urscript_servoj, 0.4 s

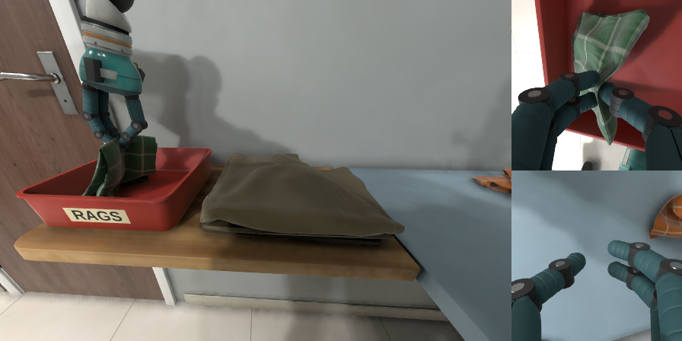R joints 121 81 -95 96 108 -84 38, 517 -315 159, 0 -1 -100, 100 -1 0, 21, tips 0 -19 146, 12 18 146, -12 18 147. L joints 107 111 -96 128 -88 86 -23, 332 445 85, -11 22 -97, 46 -85 -25, 0, tips 0 10 145, 12 -5 146, -12 -4 146. Torso joints 425. Base. Head 30 25. Camera 182 46 171, 78 45 -42, 50 -87 0
servoj([2.1063, 1.4107, -1.6621, 1.6684, 1.8786, -1.4733, 0.6650]) # right
rq_move(213) # right
set_thumb([0.000, -0.019, 0.146]) # right
set_index([0.012, 0.018, 0.146]) # right
set_middle([-0.012, 0.018, 0.147]) # right
servoj([1.8675, 1.9320, -1.6754, 2.2254, -1.5443, 1.4933, -0.4036]) # left
rq_move(255) # left
set_thumb([0.000, 0.010, 0.145]) # left
set_index([0.012, -0.005, 0.146]) # left
set_middle([-0.012, -0.004, 0.146]) # left
set_torso([0.425])
set_base([0.000, 0.000, 0.0000])
set_head([0.5247, 0.4374])

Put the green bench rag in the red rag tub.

rq_move(214) # right
set_thumb([0.000, -0.020, 0.146]) # right
set_index([0.012, 0.019, 0.147]) # right
set_middle([-0.012, 0.019, 0.147]) # right
servoj([1.8424, 1.8464, -1.6799, 2.2200, -1.5622, 1.4638, -0.3238]) # left
set_thumb([0.000, -0.019, 0.128]) # left
set_index([0.012, 0.017, 0.134]) # left
set_middle([-0.012, 0.017, 0.134]) # left
set_base([0.000, 0.000, -0.0001])
set_head([0.5225, 0.4370])
